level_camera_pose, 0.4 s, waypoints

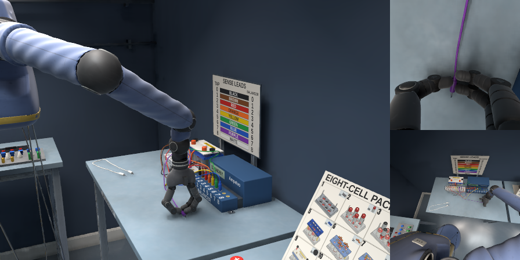R -64 682 1403, 1 100 -3, 90 0 43, 3, tips 0 -15 159, 15 9 160, -15 10 161. Base. Camera 690, -1 25 97, 100 2 0
R484671601501600497590500543003t500500500i500500500m500500500 B500500500

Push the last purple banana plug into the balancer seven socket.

R485653601503600499591498541000t500507496i500495497m500494497
